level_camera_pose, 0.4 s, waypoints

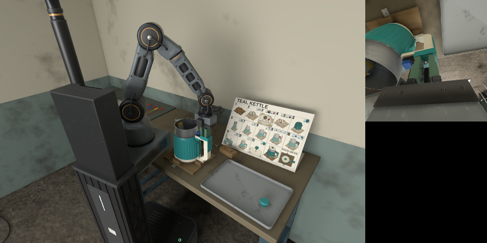R 83 526 849, 0 100 1, 70 0 -72, 15. Base. Camera 736, -3 47 88, 100 6 0
R521632462500600501570500428015 B500500500

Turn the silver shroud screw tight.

R521632462500600501599500513015
